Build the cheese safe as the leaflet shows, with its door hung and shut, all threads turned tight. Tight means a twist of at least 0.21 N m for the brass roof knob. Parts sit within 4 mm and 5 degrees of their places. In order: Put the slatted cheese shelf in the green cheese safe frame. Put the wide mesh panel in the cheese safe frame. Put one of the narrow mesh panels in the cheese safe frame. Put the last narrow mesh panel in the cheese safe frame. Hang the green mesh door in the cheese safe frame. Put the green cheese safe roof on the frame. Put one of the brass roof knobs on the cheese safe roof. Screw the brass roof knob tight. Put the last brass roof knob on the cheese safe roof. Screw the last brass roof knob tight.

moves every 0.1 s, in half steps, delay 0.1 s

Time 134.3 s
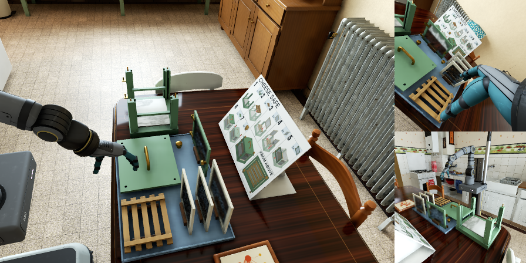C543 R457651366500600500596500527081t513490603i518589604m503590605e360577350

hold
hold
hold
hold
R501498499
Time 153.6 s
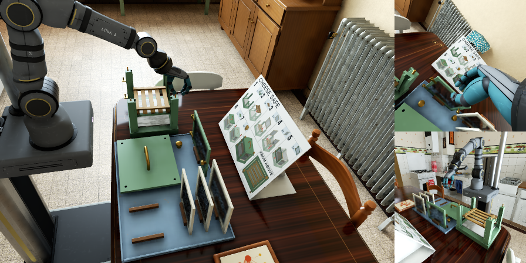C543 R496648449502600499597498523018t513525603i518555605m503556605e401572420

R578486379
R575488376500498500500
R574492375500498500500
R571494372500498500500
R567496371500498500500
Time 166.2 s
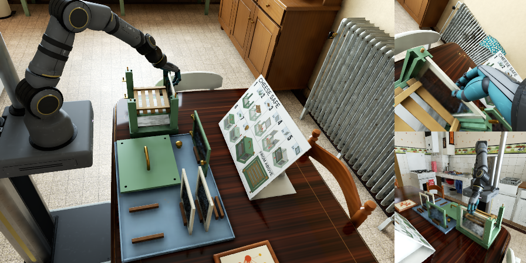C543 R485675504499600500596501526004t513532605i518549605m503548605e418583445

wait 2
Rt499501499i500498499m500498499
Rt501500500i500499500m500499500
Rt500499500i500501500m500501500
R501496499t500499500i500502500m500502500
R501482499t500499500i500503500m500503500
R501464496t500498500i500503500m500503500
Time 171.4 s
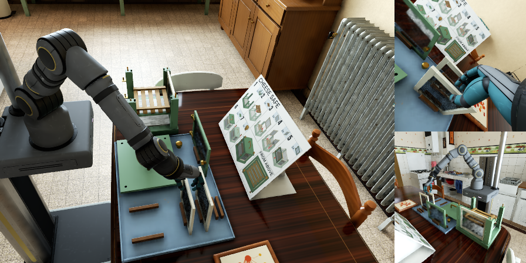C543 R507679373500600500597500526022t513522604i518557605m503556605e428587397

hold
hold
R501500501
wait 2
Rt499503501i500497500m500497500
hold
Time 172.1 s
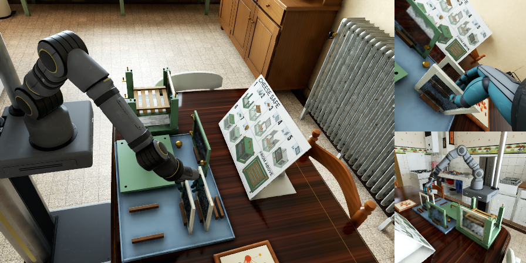C543 R507681373500600500597500526022t513522604i518557605m503556605e429587396

Rt500503501i500497500m500497501
Rt501505500i500497500m500496500
Rt501506500i500497500m500496500
Rt501507499i500497500m501495499
Rt501507499i500496500m501495499
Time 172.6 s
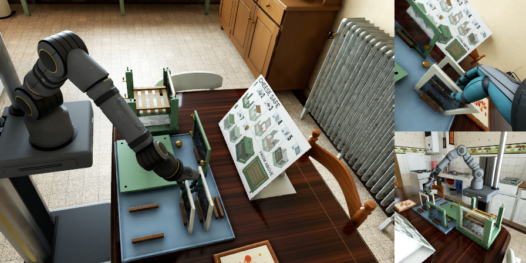C543 R507681373500600500597500526010t513529605i518552605m503550605e429587396

Ri500496499m500495498
Rt501508499i499495499m500494498
Rt501509497i499494498
Rt500510497
Ri500494498
Rt499511497
R500496500
R500480500
R500456500
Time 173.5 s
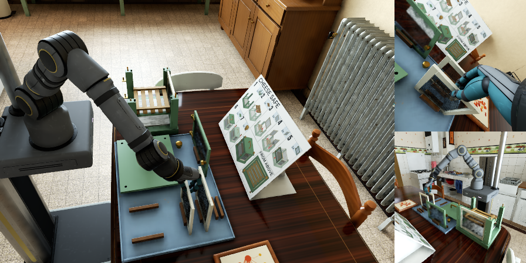C543 R507681373500600500597500526004t513532605i518548605m503548605e429587396

R499426504500498500500
R496404513500496500500
R488388533500490500500
R482382554499484499500
R473390579499476499500
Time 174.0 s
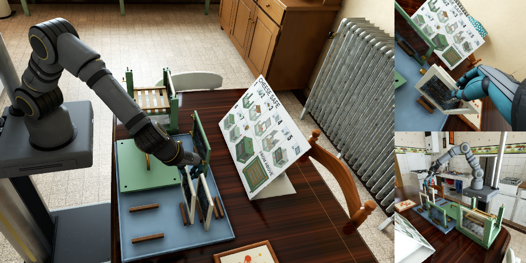C543 R506664376500600500596500529004t513532605i518548605m503548605e422581402

R467400593500472497500
R462416607501468499500
R460428616500466500500
R458440623500464500500
R457448627499462499500
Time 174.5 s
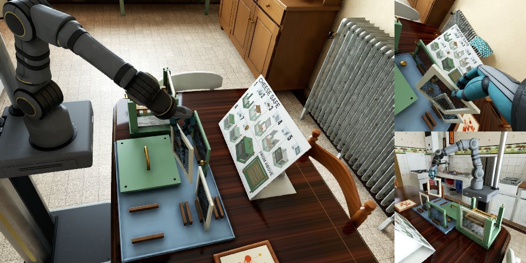C543 R499643395503600499589498546004t513532605i518548605m503548605e407574412

R456456629499460499500
R456462632499460499500
R456468632499460499500
R455472633500460500500
R455476633501460499500
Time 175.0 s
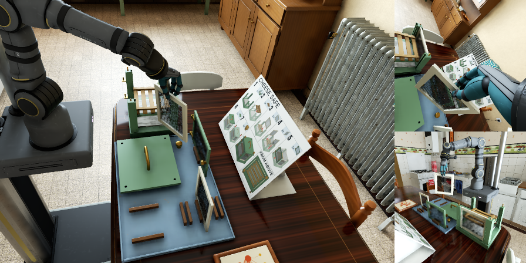C543 R489632424504600498571498571004t513532605i518548605m503548605e394572418

R455480633501460499500
R455482633500460497500
R455484633499460499500
R455486633499460499500
R455490633500460497500
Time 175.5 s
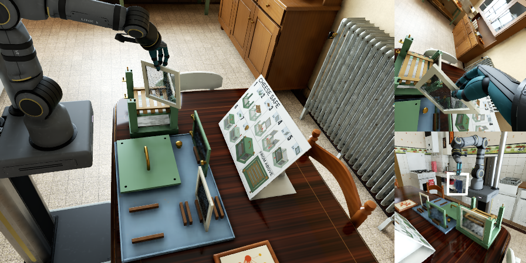C543 R477626459507600499541498591004t513532605i518548605m503548605e389572420

R455490633500460497500
R455492633500460497500
R455494633500460497500
R457494633501462499500
R456496632501462499500
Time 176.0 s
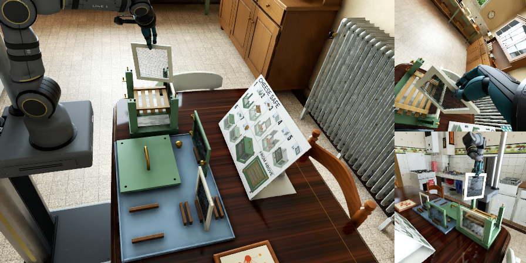C543 R467624487509600500513499599004t513532605i518548605m503548605e396572422

R456498629500462497500
R460506619500464497500
R466516603500470497500
R478528567501480499500
R488536536501488499500
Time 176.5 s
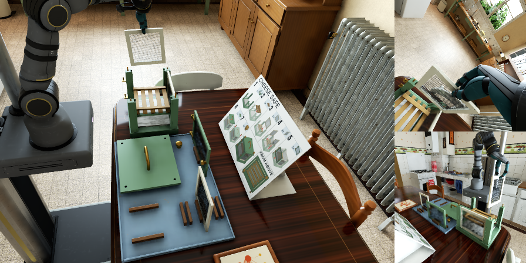C543 R455625519510599502481500598004t513532605i518548605m503548605e412576430

R498530511
R501520501
hold
hold
hold
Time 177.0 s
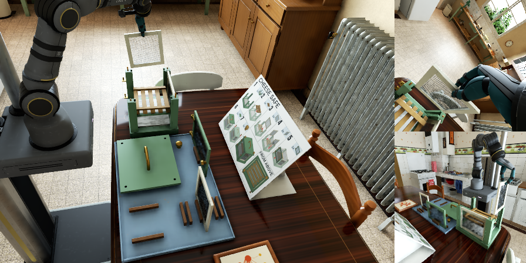C543 R454631524511599502476500597004t513532605i518548605m503548605e415578433

R501500499
hold
R501502496
R502504489
R502506486501502499500
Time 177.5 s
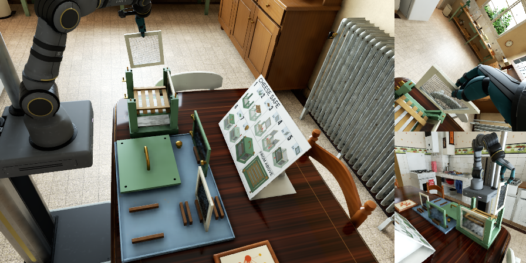C543 R454631524511599503476500597004t513532605i518548605m503548605e415578433

R502510489
R500512494
R500514497
R499514499
R499514499499500501500
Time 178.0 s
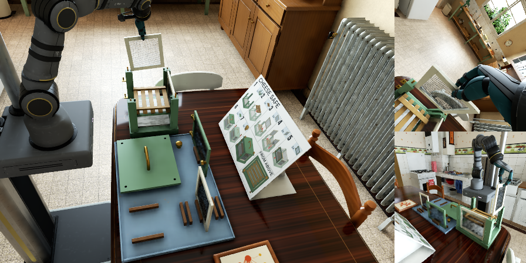C543 R454634522511599503477500597004t513532605i518548605m503548605e414577432

R503514500499500504500
R507514501497500506500
R509512503497500506500
R509508503497500506500
R507506501
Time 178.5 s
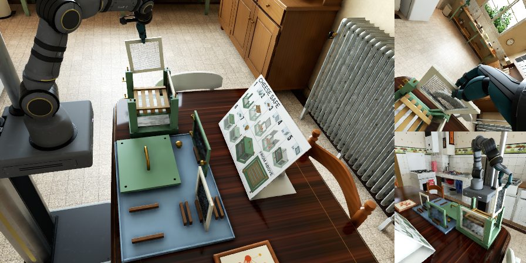C543 R454637523509600502477501597004t513532605i518548605m503548605e417578433

hold
R501500499
hold
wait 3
R501498496
hold
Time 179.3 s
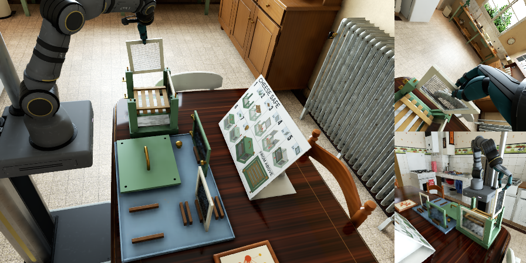C543 R455638523507600501477501597004t513532605i518548605m503548605e418579434

hold
hold
R506506503497498503500
R510516507495498506500
R513532510492498509500
R513544510492500509500
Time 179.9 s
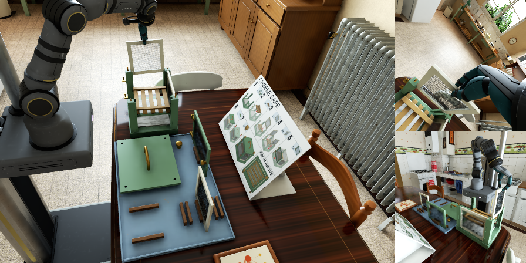C543 R456640523505600499476502597004t513532605i518548605m503548605e420580435

R509564505
R506584503
R503596497
R503598497
R500590497
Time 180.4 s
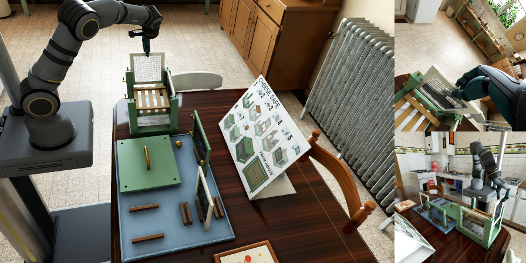C543 R457656525501600495475505597004t513532605i518548605m503548605e426585439

R500578497
R500560497
R501542499
R500526500
R500514500
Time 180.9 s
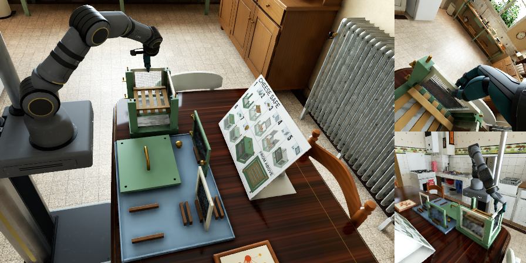C543 R457673525501600495476505597004t513532605i518548605m503548605e432590441

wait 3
Rt499503499i500496499m500496499
Rt500501500i500499500m500499500
Rt500499500i500501500m500501500
R500496497i500502500m500502500
R500480497t500499500i500502500m500502500
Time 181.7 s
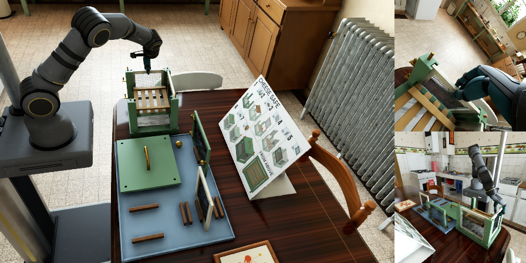C543 R457675525502600495476505597006t513530606i518548605m503548605e432591441

R503466491501502501500t500498500i500503500m500503500
R517464464501510501500t500494500i500506500m500506500
R530476430500520500500t500492499i500508500m500507500
R545488394500530500500t500494499i499504500m500504500
R553494374500536500500m500502500
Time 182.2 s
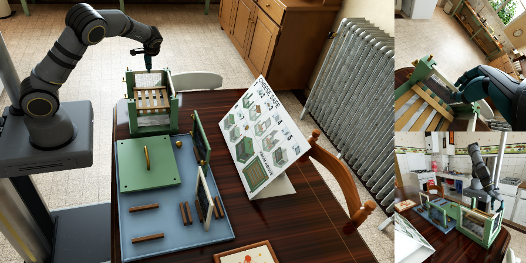C543 R459670521501600496479504598015t513526606i518554605m503553605e430587436

R557496364500540500500
R557498364500542500500
R555500365500540500500
R555500368500538500500
R554500370500538500500
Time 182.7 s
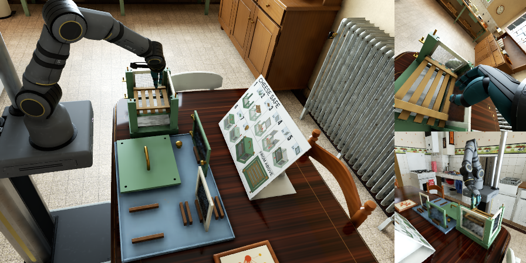C543 R471669492500600496510503599022t512522605i518556605m503557605e422579422

R554500372501538499500
R553500374501538499500
R553500377500536500500
R550500380500536500500
R549502381500534500500
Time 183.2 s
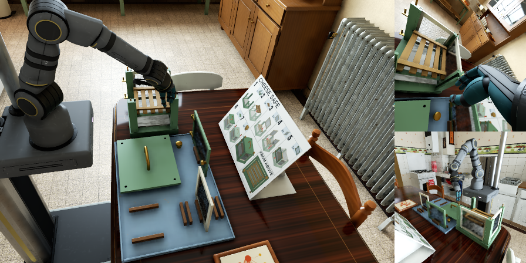C543 R485669460500600498542502591022t512522605i518556605m503557605e416576415

R549502384500534500500
R549502387500534500500
R546502390500534500500
R545500391500534500500
R545502394500532500500
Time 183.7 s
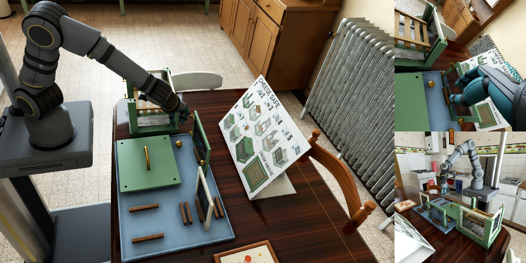C543 R497669433499600499565501576022t512522605i518556605m503557605e418577409

R545502397500530497500
R542504400500530497500
R541502401501530499500
R540502405500528500500
R540504408500528500500
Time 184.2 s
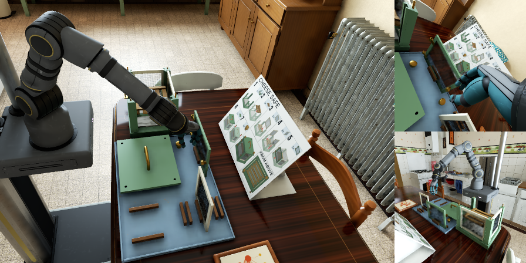C543 R506670411500600499581501559022t512522605i518556605m503557605e422581403

R537506414499526499500
R536506415500526500500
R534506420500524500500
R533508424501524499500
R529510434500520497500
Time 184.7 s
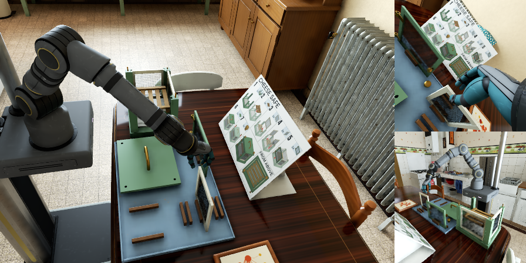C543 R515671388499600500592501538022t512522605i518556605m503557605e428586398

R522510444499518499500
R516510463499512499500
R509510478
R505506491
hold
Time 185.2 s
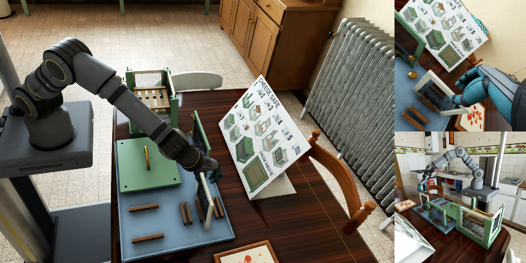C543 R520674377500600500596500527022t512522605i518556605m503557605e432591394

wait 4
R499500501
hold
hold
R501500501
hold
hold
R501512501500502500500
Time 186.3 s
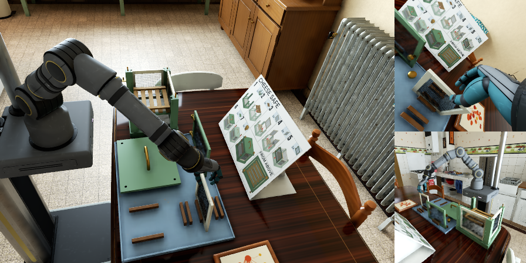C543 R520674377500600500596500527022t512522605i518556605m503557605e432591394

R501524501
R501532501
R500530500
R500522500
R500512500
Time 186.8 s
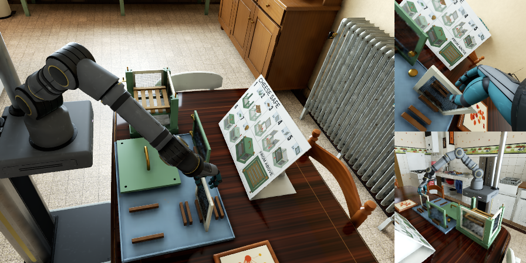C543 R521680377500600500597500526022t512522605i518556605m503557605e433593393

hold
R500502500
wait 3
Rt500504500i501497500m500497500
Rm500496500
Rt500505500i501497500m500496500
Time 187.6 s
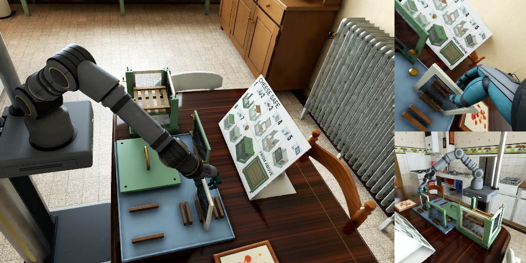C543 R521681377500600500597500526021t512522605i518556605m503556605e434593392

Rt500505500i500497500m500495499
Rt501506500i500497500m500495499
Rt501506500i500497500m500495499
Rt501506499i500496499m501495498
Rt501507499i499495499m501495498
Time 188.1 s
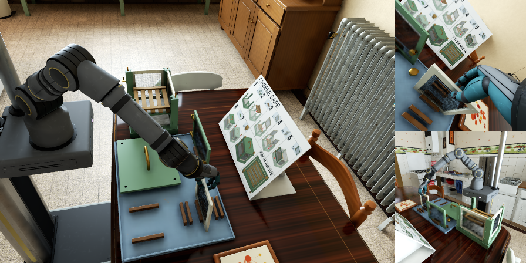C543 R521681377500600500597500526007t513530605i519551605m503549605e434593392

Rt501510497m501495498
Rt500510497i499496499
Rt500510497i499495499
Rt499510497
Rt499511497
R501496499
R501480499
R501456501
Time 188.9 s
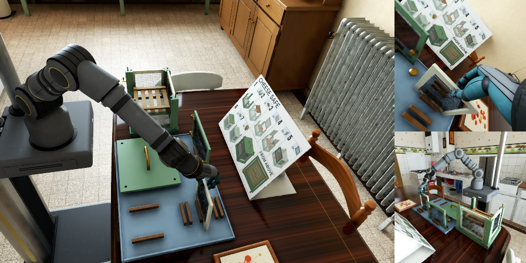C543 R521681377500600500597500526004t513532605i517549606m504548605e434593392

R497424506500498500500
R493400510500496500500
R484382526500488500500
R474378545500480500500
R462384566500470500500
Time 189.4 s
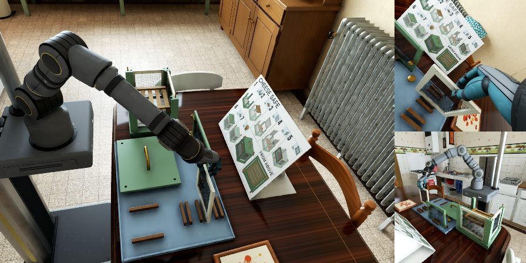C543 R520663379501600500596499529004t513532605i517549606m504548605e428587397

R453394582499462499500
R445410596499454499500
R440424608499448499500
R437440614499446499500
R433450618499444499500
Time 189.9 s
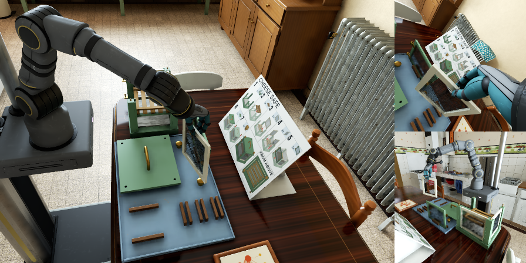C543 R508640398503600499582498557004t513532605i517549606m504548605e415577406

R432460622499442499500
R430468624500440497500
R430474624500440497500
R430480624498440496500
R430484627497440497500
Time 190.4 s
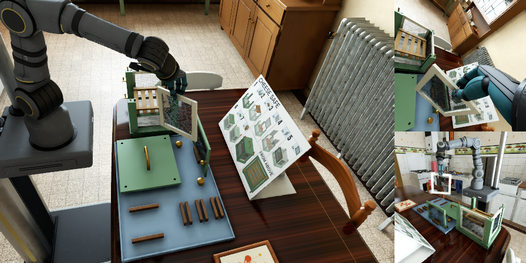C543 R492630426506600499549498587004t513532605i517549606m504548605e403573415

R429488625499440499500
R429492625499440499500
R432494622500442497500
R436498615500446497500
R444502601500452497500
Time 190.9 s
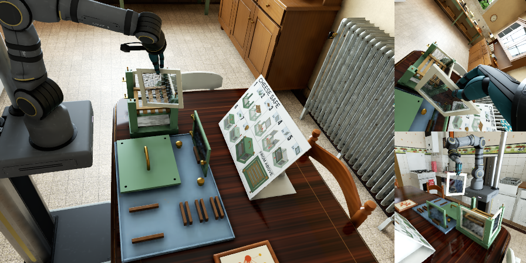C543 R476627455509600500503500600004t513532605i517549606m504548605e397572420

R458510573499464499500
R473518546500476500500
R488518522
R496514507
R501508501
